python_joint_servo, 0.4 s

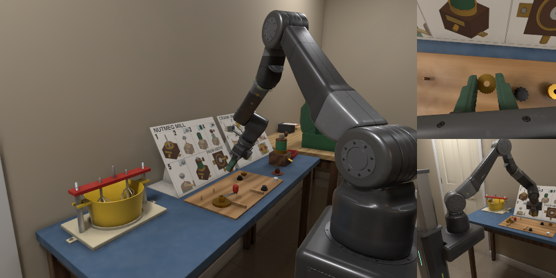R joints 32 55 76 40 32 107, 599 -302 83, 49 9 -86, 18 -98 0, 25. Torso joints 496. Base. Camera 33 582 434, 60 -77 -21, -79 -61 0
arm.servo_j([0.551, 0.957, 1.335, 0.696, 0.551, 1.864])
arm.gripper.move(0.025)
torso.move(0.496)
base.move(0.000, 0.000, 0.000)

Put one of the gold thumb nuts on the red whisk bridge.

arm.servo_j([0.453, 0.754, 1.383, 0.543, 0.650, 2.091])
arm.gripper.move(0.000)
